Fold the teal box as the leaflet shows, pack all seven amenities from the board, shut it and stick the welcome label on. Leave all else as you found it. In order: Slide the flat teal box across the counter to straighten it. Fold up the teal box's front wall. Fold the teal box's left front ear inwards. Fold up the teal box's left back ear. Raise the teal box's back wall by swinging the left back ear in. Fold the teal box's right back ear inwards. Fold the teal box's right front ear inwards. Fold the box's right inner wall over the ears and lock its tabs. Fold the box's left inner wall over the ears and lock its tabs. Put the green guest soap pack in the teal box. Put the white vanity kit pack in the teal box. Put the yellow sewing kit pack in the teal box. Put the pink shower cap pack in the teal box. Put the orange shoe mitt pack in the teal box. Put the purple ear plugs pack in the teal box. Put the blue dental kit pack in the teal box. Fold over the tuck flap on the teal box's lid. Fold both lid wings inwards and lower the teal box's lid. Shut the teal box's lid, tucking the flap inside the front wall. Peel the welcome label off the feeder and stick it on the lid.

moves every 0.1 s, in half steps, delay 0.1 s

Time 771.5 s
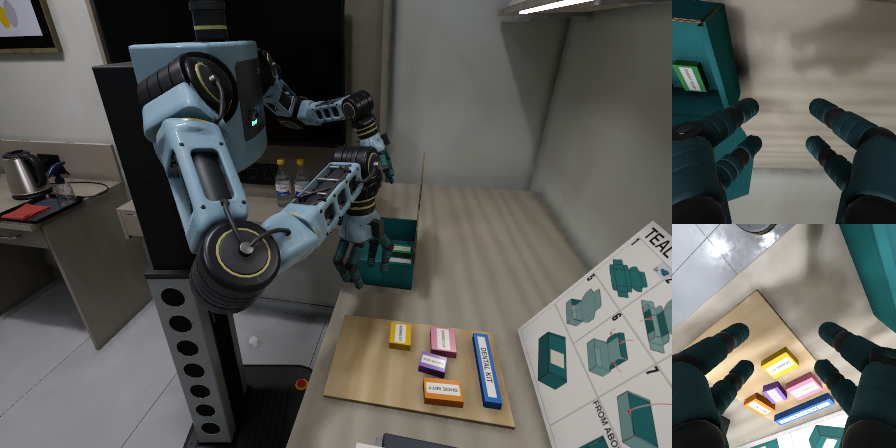C528 R512607399508599493576499565055t518464631i519536631m481535631r481465631e467561339 L535595504537593494516501599039t519528631i519472631m481472631r481528631e463558563

R493504431497544501500
R510506451499546502500
R529508470499546502500
R542508484499548502500
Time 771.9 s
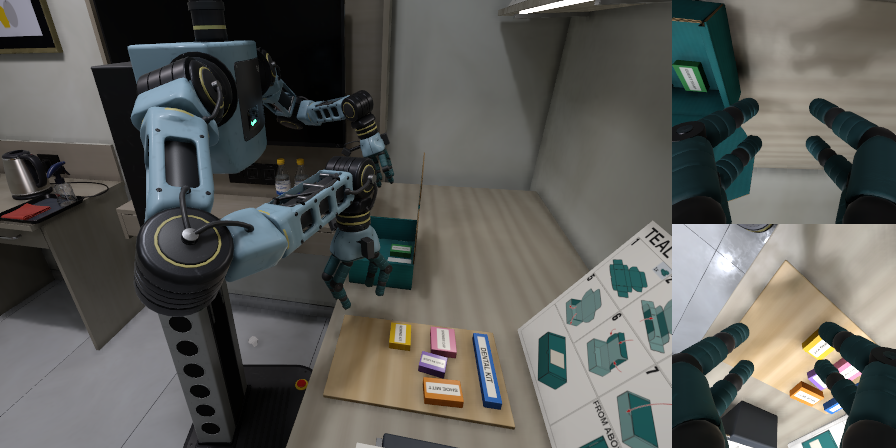C528 R510608385505599491590499544055t518464631i519536631m481535631r481465631e459553331 L535595504537593494516500599039t519528631i519472631m481472631r481528631e463558562

R550510490500548500500
R553510494498550499500
R554510496498550499500
R554510496498550499500
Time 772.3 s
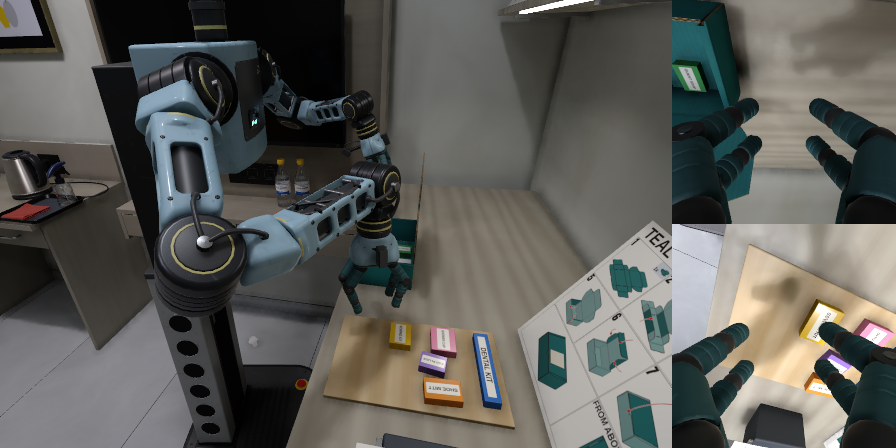C528 R518610383501600490599501517055t518464631i519536631m481535631r481465631e462558334 L535595504537593494516500599039t519528631i519472631m481472631r481528631e463558562

R554510496501548498500
R551510497501546498500
R535506498499532497500
hold
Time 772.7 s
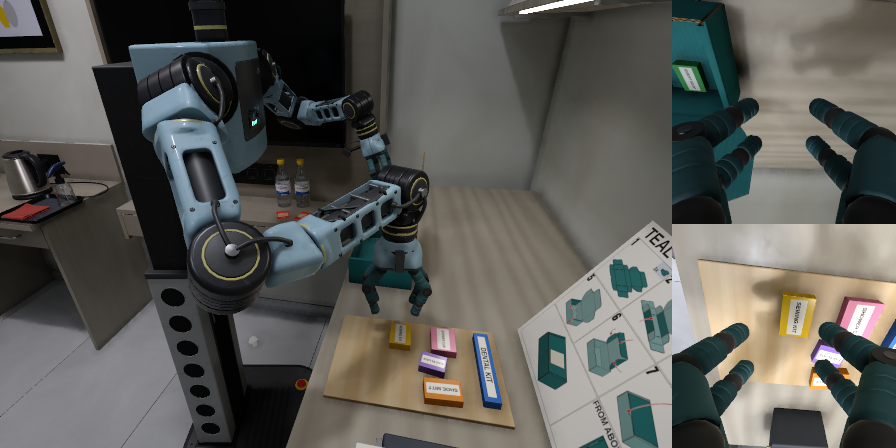C528 R527612382498599490599501488055t518464631i519536631m481535631r481465631e468563340 L535595504537593494516500599039t519528631i519472631m481472631r481528631e463558562

hold
hold
hold
hold
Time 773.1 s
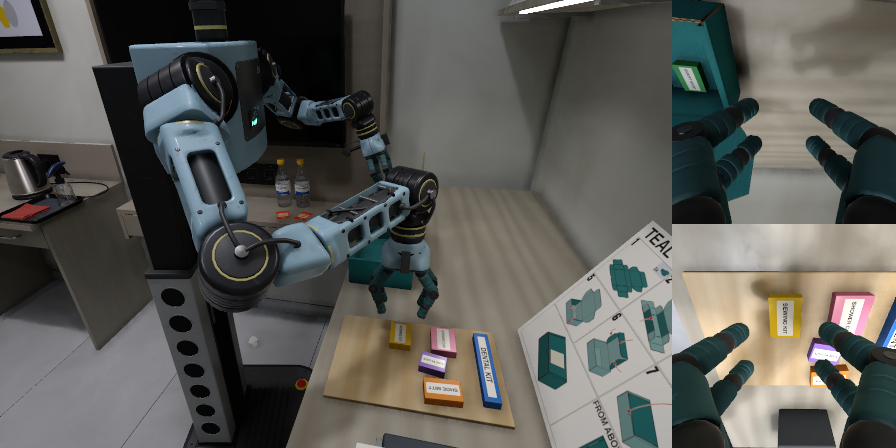C528 R529612382498599490598500481055t518464631i519536631m481535631r481465631e469563342 L535595504537593494516500599039t519528631i519472631m481472631r481528631e463558563

R498522499t500502500i500496500m500496500r500504500
R498544499500502500500t500506500i500490499m500490499r500510499
R498560499t500503500i500496500m500496500r500504500
R498560499t500500501i500501500m500501500r500499500
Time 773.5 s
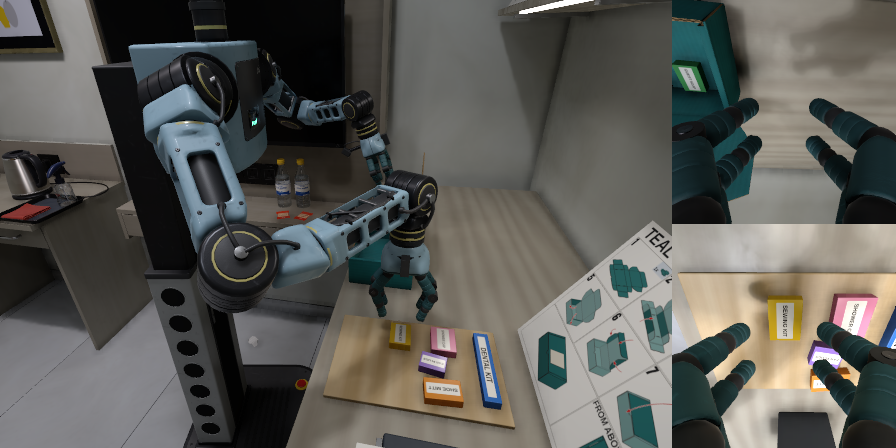C528 R529615382498599489598500481050t518466631i519533631m481532631r481468631e469564342 L535595504537593494516500599039t519528631i519472631m481472631r481528631e463558562

R496554498500502500500t500498500
R496546498
R497540501m500502500
R497534501r500499500
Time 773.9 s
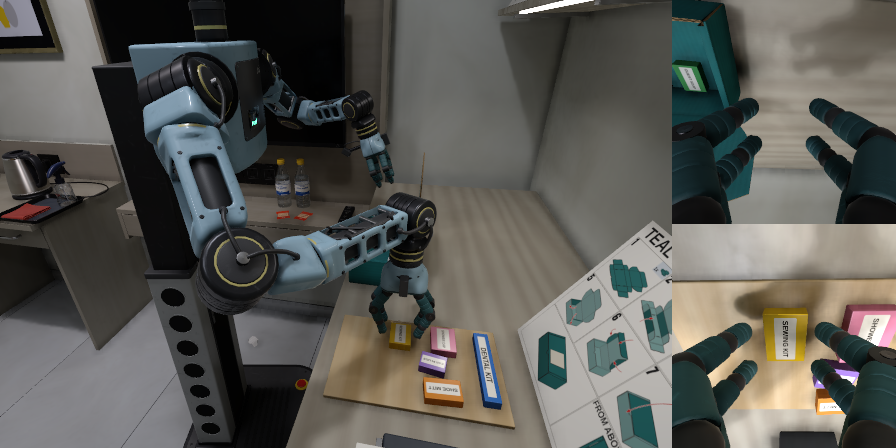C528 R529625381497599490598501479050t518467631i519533631m481533631r481467631e468566344 L535595504537593494516500599039t519528631i519472631m481472631r481528631e463558562

R497522501
R498510499
hold
R498500499
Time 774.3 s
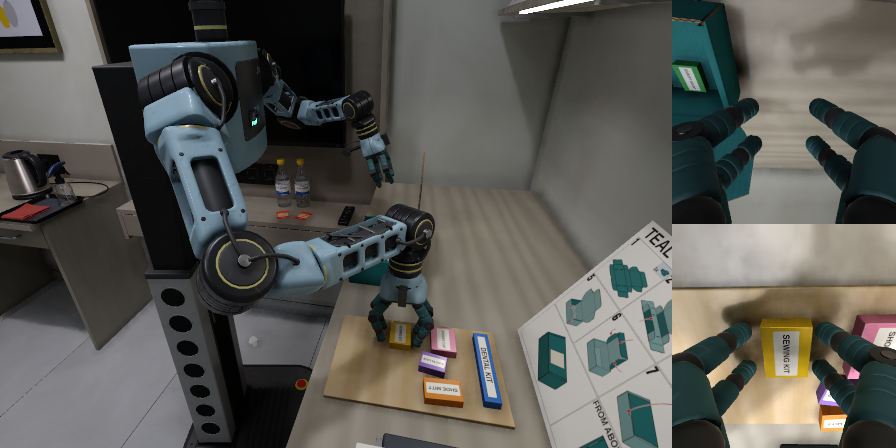C528 R529629382497599490598501479050t518466631i519533631m481533631r481467631e467568345 L535595504537593494516500599039t519528631i519472631m481472631r481528631e463558562

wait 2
Rt500505500i500495500m500495500r500505500
hold
Rt500505500m500495500r500505500
Rt500505500i500495500m500495500r500505500
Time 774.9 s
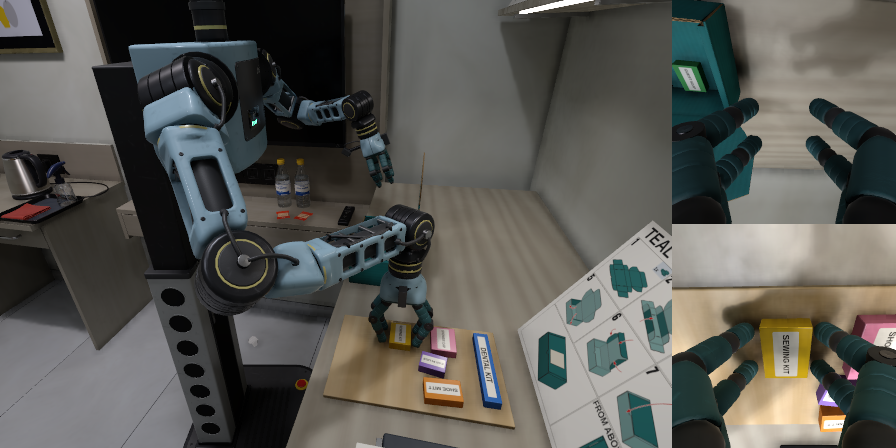C528 R529630382498599490598500479045t518470631i519531631m481531631r481469631e467568345 L535595504537593494516500599039t519528631i519472631m481472631r481528631e463558562

Rt500505500i500495500m500495500r500505500
Rt500505500m500495500r500505500
Rt501500500i500500501m500499500r500501500
Rt500503499i500493498m500493498r500506498
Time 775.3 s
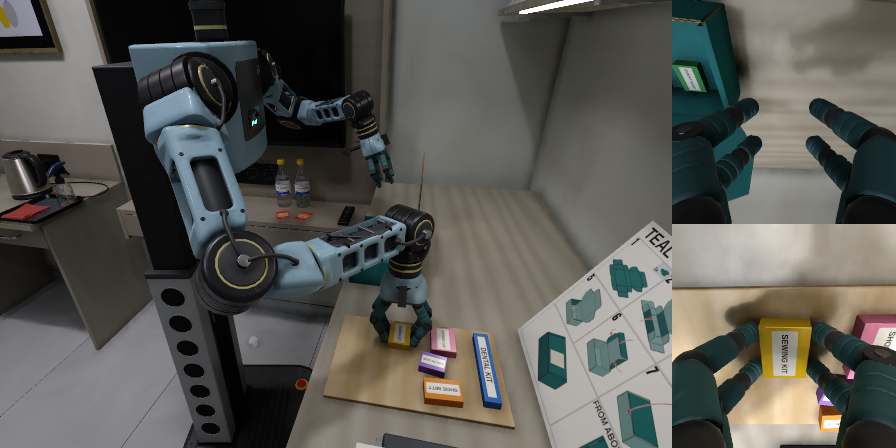C528 R529629382498599490598500479038t519474631i519528631m481527631r481473631e467568345 L535595504537593494516500599039t519528631i519472631m481472631r481528631e463558562

Rt500508498i500487497m500486497r500513497
Rt500511497i500482495m500482495r500517495
Ri500484496
Rm500484495
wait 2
R498484499500498500500
R497456501500494500500
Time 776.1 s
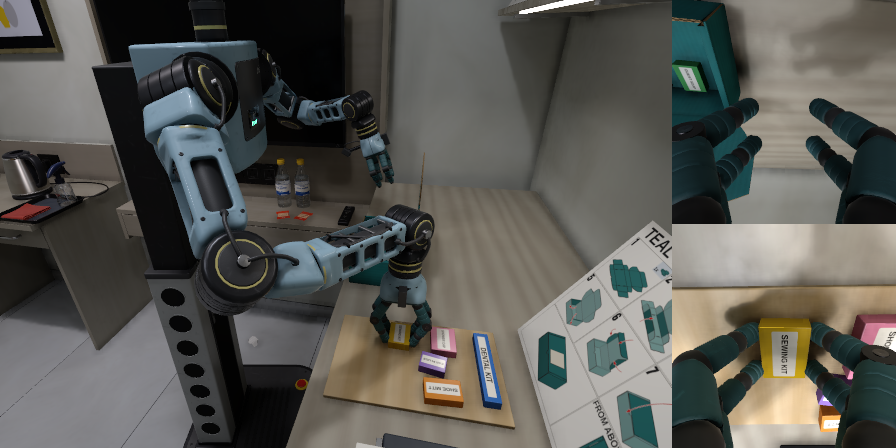C528 R529630381498599490598500479034t519476630i519526631m481525631r481475631e467568345 L535595504537593494516500599039t519528631i519472631m481472631r481528631e463558562

R497434505500486500500
R493432514500480500500
R486444527500470500500
R481458537500462500500
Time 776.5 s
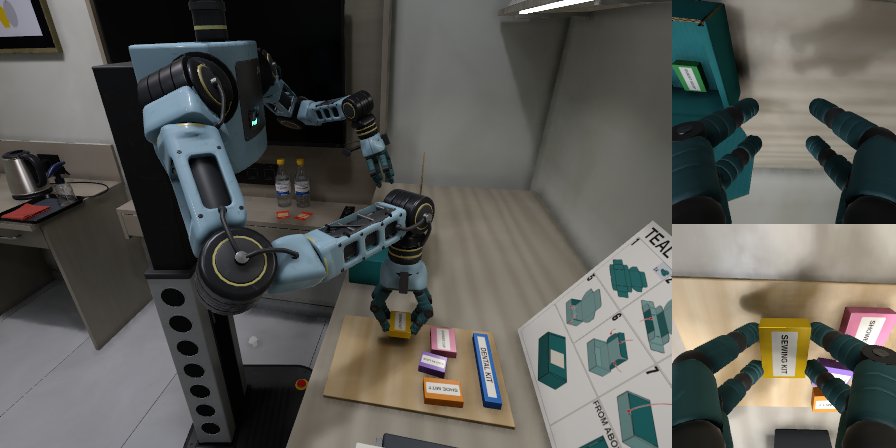C528 R529621382499599490599500486034t519476630i519526631m481525631r481475631e468566343 L535595504537593494516500599039t519528631i519472631m481472631r481528631e463558562

R476468546500456500500
R474474550500454500500e514494503
R473476551500452500500
R474476550501452503500
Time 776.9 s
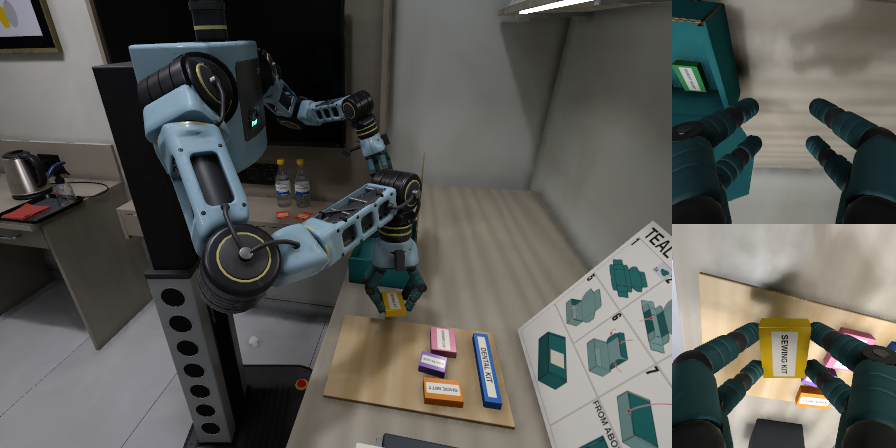C528 R526615389502599489600499509034t519476630i519526631m481525631r481475631e469565343 L535595504537593494516500599039t519528631i519472631m481472631r481528631e463558562

R475476552501452503500
R475476552501454503500
R478478556500454500500
R481480562500454500500
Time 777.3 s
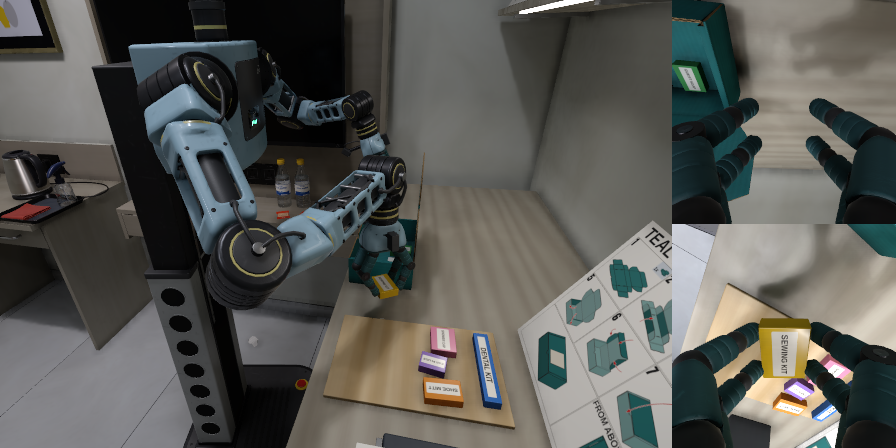C528 R522611398504599490593500537034t519476630i519526631m481525631r481475631e472564344 L535595504537593494516500599039t519528631i519472631m481472631r481528631e463558562

R486484574500456500500
R493486587502458501500
R498490598502460501500e555506563
R505494611502462501500e567498571
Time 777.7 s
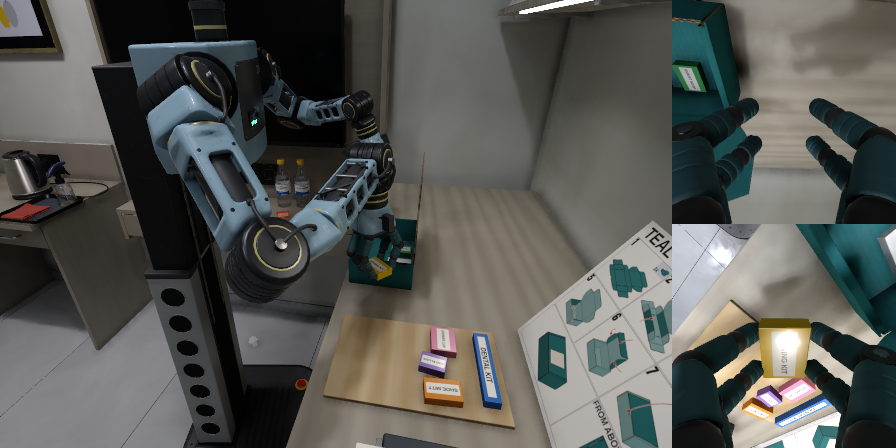C528 R520608410506599491580500560034t519476630i519526631m481525631r481475631e478566350 L535595504537593494516500599039t519528631i519472631m481472631r481528631e463558562

R509498620501462498500
R512500624501464498500
R513500626501464498500
R514498629503464499500
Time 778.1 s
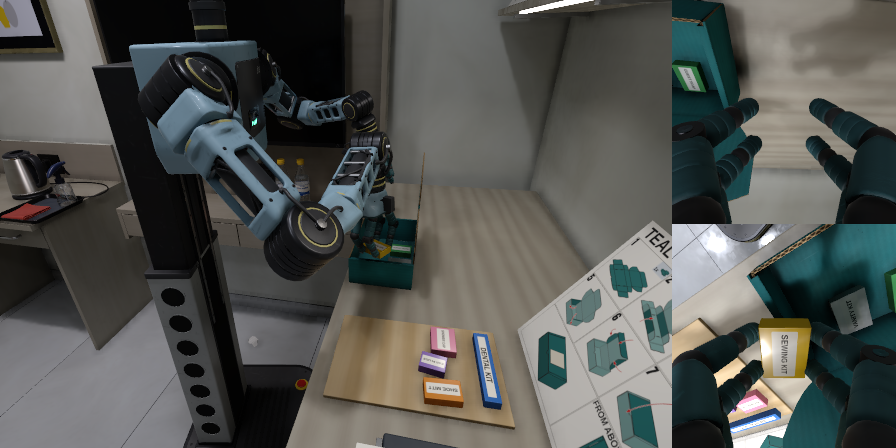C528 R522607430508599493565501576034t519476630i519526631m481525631r481475631e489567364 L535595504537593494516500599039t519528631i519472631m481472631r481528631e463558562

R514500629503464499500
R513500626503464499500
R513510613503466499500
R510524593503468499500
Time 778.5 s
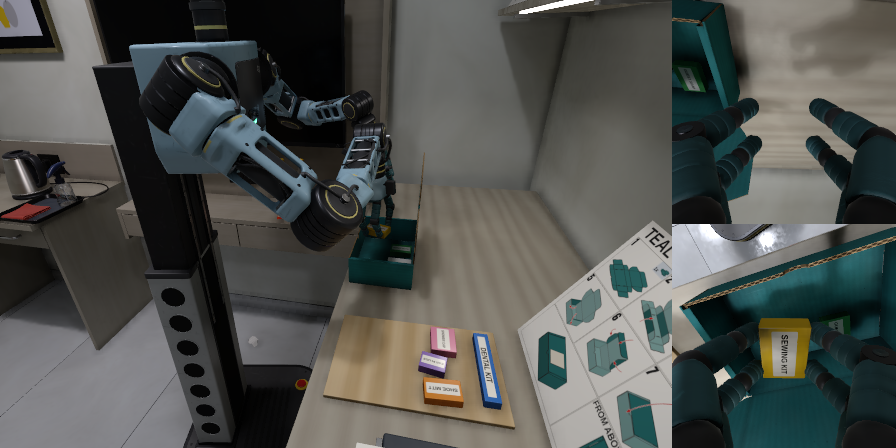C528 R524608452509599494547501588034t519476630i519526631m481525631r481475631e496565383 L535595504537593494516500599039t519528631i519472631m481472631r481528631e463558562

R505548564503472499500
R503568533503476499500
R501580512503480499500
R498582499503484499500
